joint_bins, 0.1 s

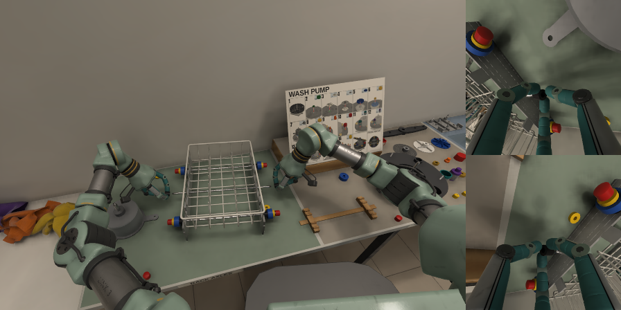R joints 70 19 -66 82 -133 105 113, 555 -17 911, -1 34 -94, -2 94 34, 12, tips 0 -11 145, 14 6 146, -15 5 146. L joints 64 53 -51 58 -124 118 53, 548 415 910, 0 -47 -88, -1 88 -47, 13, tips 0 12 144, 15 -6 146, -15 -6 146. Torso joints 365. Base. Camera 42 176 1571, 72 -3 -69, -6 -100 -2

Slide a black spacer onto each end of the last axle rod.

128 128 128 128 128 128 128 0 128 128 128 128 128 128 128 128 128 128 128 128 127 129 128 128 0 128 128 128 128 128 128 128 128 128 128 128 128 128
